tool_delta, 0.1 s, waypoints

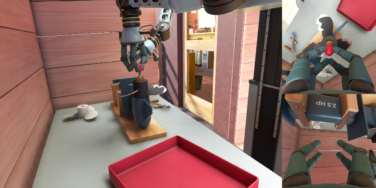R -50 113 894, -72 57 -39, 48 0 -88, 40, tips 19 -28 131, 19 28 131, -19 28 131, -19 -28 131. L -28 102 673, 1 100 0, -46 0 -89, 14, tips 18 16 130, 19 -14 130, -19 -5 130, -19 4 130. Base. Camera 355, -2 29 96, 100 7 0

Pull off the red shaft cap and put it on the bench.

R500500500500500500501t500500500i500500500m500500500r500500500 L500500496500499501486t500492498i500515494m500513493r500487493 B500500500
